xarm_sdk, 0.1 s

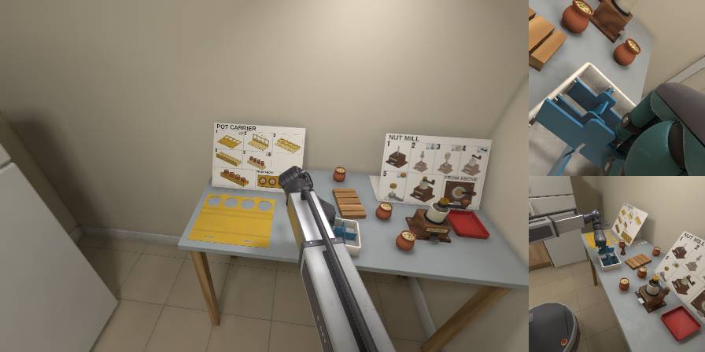R 655 31 891, -6 -3 -100, -8 -100 3, 0, tips 15 39 121, 23 53 121, 6 53 123, -8 29 65, -17 31 57. Camera 40 180 1577, 79 7 -61, 9 -100 0
arm.set_servo_cartesian([655.2, 30.9, 891.0, 178.2, 3.4, -5.0])
arm.set_gripper_position(0)
arm.move_thumb(14.6, 39.4, 121.4)
arm.move_index(23.2, 53.5, 120.8)
arm.move_middle(5.8, 52.8, 122.7)
arm.move_ring(-7.6, 29.0, 64.6)
arm.move_little(-16.8, 31.2, 56.9)

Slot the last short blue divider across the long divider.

arm.set_servo_cartesian([656.8, 31.0, 886.0, 178.2, 3.3, -5.0])
arm.move_thumb(14.9, 49.4, 117.5)
arm.move_index(22.8, 50.5, 119.8)
arm.move_middle(5.4, 46.8, 119.9)
arm.move_ring(-7.9, 29.3, 63.3)
arm.move_little(-16.2, 30.9, 58.1)
